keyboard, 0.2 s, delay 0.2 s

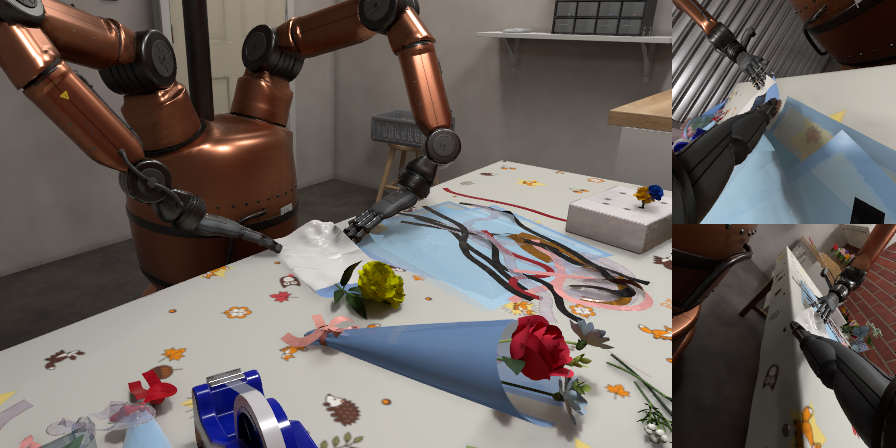R -182 417 899, 11 99 4, 91 -12 39, 25, tips 47 87 62, 23 121 81, 4 129 86, -15 122 82. L 89 416 1000, -8 100 -5, 86 9 50, 25, tips 46 -87 62, 22 -120 82, 3 -129 85, -15 -121 82. Camera 1148, 0 35 94, 100 -1 0

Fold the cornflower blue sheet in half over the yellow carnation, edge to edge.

R> d1 f1 x1 L> x2
